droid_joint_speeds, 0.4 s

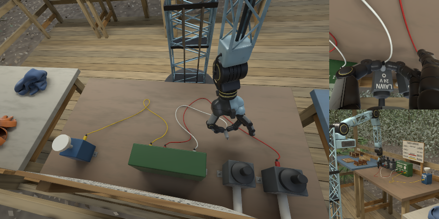R joints -15 66 1 109 -3 -19 -84, 708 189 72, 39 13 -91, -22 97 5, 6, tips 0 -17 159, 30 95 177, 0 13 161, -30 95 176. Torso joints 812. Camera 967 37 698, -48 -17 -86, -13 98 -13

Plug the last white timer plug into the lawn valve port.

[-0.29, 0.15, -0.18, -0.38, 0.44, 0.26, 0.22, 1.00, 0.000, 0.000, 0.000, 0.000, 0.000, 0.000, 0.000, 0.000, 0.000, 0.000, 0.000, 0.000, 0.000]
